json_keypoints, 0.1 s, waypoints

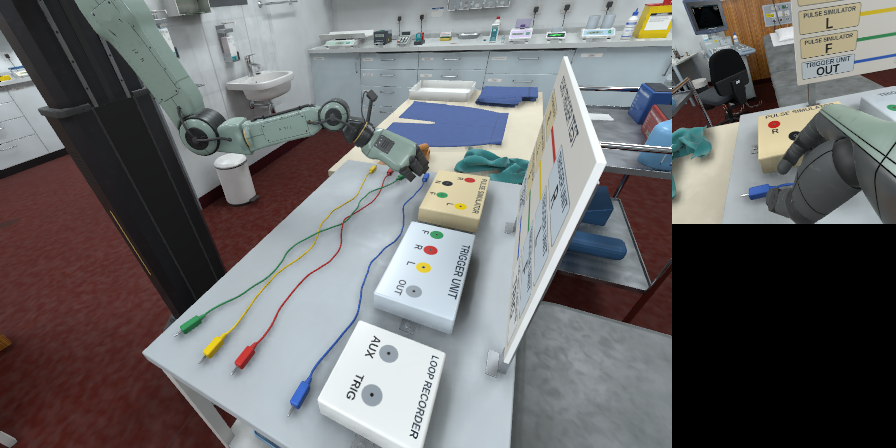R 693 293 55, 29 60 -74, 90 -43 0, 10, tips 20 35 148, 21 75 150, 8 52 90, -13 49 79. Base. Camera 883 -455 433, -42 69 -59, 88 47 -8
{"arm": {"points": [657.9, 220.2, 143.8, 679.0, 299.1, 54.6, 706.2, 286.2, 54.7], "thumb": [19.6, 34.5, 148.3], "index": [20.9, 75.1, 149.6], "middle": [7.9, 52.4, 89.8], "ring": [-13.2, 48.5, 79.1]}, "base": [0.0, 0.0, 0.000]}

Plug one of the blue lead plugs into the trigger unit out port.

{"arm": {"points": [671.6, 247.0, 108.7, 692.5, 326.0, 19.6, 720.2, 312.8, 19.6], "thumb": [19.6, 34.8, 148.0], "index": [21.1, 78.2, 150.4], "middle": [7.8, 52.4, 90.4], "ring": [-13.2, 48.5, 79.0]}, "base": [0.6, 0.0, 0.000]}
